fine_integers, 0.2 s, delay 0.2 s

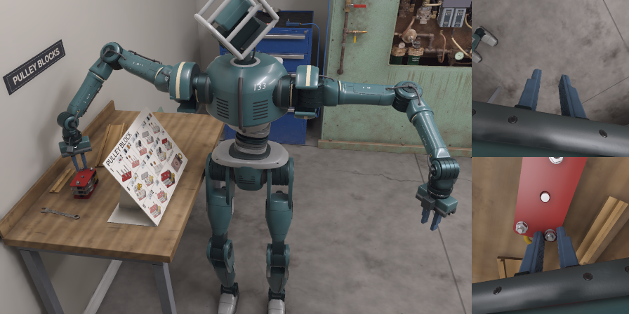R 134 -658 86, 0 0 -100, 57 -82 0, 19. L 309 622 101, 0 0 -100, 80 60 0, 26. Base. Camera 1389 223 1042, -81 -16 -56, -17 98 -4
13368,-65754,8627,29975,9374,21,1930,30887,62194,10057,14022,28105,28,2633,0,0,0

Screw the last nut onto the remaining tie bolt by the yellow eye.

13344,-65686,8635,23087,21305,-82,1930,30903,62192,10049,14032,28105,24,2633,-10,5,-1
